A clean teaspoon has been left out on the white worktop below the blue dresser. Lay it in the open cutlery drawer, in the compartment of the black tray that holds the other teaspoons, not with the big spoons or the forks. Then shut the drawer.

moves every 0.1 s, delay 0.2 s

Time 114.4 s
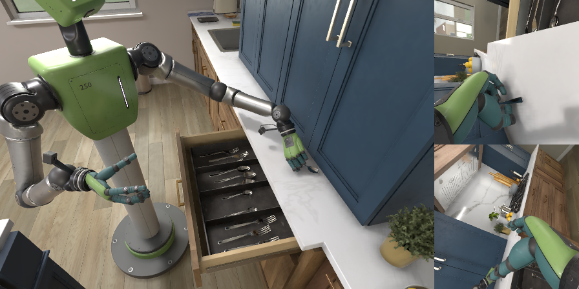C542 R446620354590484540542512410096t515488623i521606624m504606625r487607622l472604602e329678380 L580679412558580485525500597012t517473607i517435607m506457574r490460566l479461559e500642500

L501502502t500505503i499492504m500500502r500500502l500500501
Lt499510505i498488506m500500502r500500502l500500502
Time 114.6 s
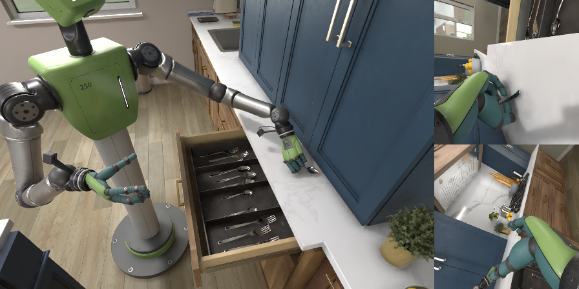C542 R446620354590484540542512410096t515488623i521606624m504606625r487607622l472604602e329678380 L578679409558580485525500597000t518464602i519445603m507457572r490460564l479461558e500643499

Lt499512505i497487506
Lt500509504i498490504m500500501r500500501l500500501
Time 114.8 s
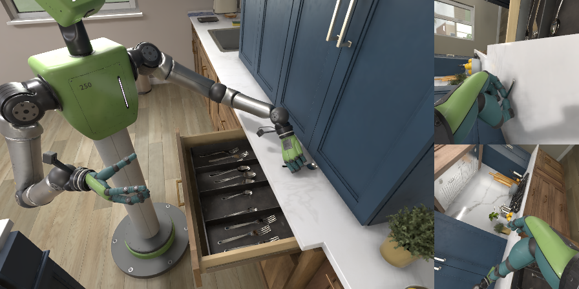C542 R446620354590484540542512410096t515488623i521606624m504606625r487607622l472604602e329678380 L578679410558580485525500597000t518463602i519444603m507457572r490460564l479461557e500643499

Lt500506503i498492503
L500501500
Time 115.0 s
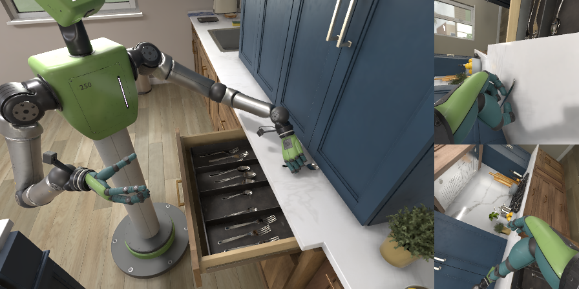C542 R446620354590484540542512410096t515488623i521606624m504606625r487607622l472604602e330678380 L579679410558580485525500597009t517471606i518437607m507457574r490460566l479461559e500643499

Li499497502
Lt501502501
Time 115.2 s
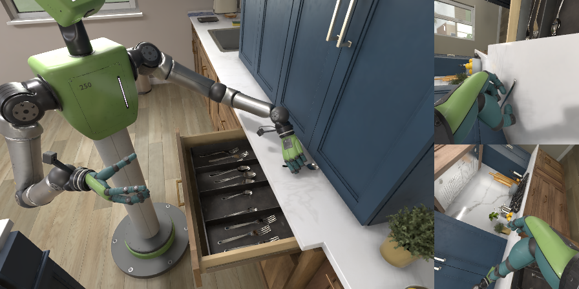C542 R446620354590484540542512410096t515488623i521606624m504606625r487607622l472604602e330678380 L579679410558580485525500597015t517474607i517432608m507457574r490460566l478461559e500643499

Lt501500501i500501501
Lt501500500
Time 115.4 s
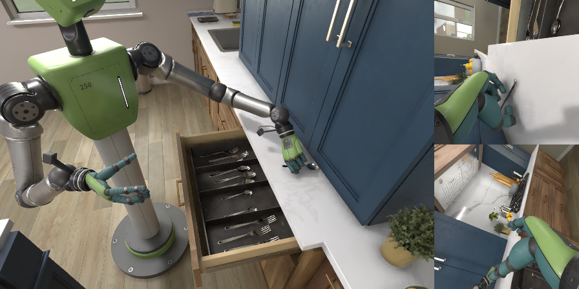C542 R446620354590484540542512410096t515488623i521606624m504606625r487607622l472604602e329678380 L578678410558580485525500597016t517475608i517431609m507457574r490460566l478461559e500643499

L501503501500499500500t501499500i500502500
L499505502500498500500t501498499i500503499
L497506503500497500500i500504499
Lt501497499
